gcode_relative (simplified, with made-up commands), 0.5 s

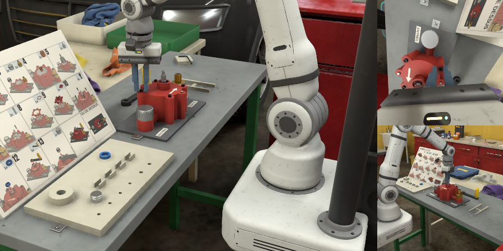R 504 -70 84, -1 0 -100, 94 35 -1, 16. Camera -94 989 558, 35 -83 -44, -92 -40 1

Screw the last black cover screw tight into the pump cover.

G91 G1 X-0.1 Y0.3 Z0.4 A0.0 B0.1 C42.7 S15.6
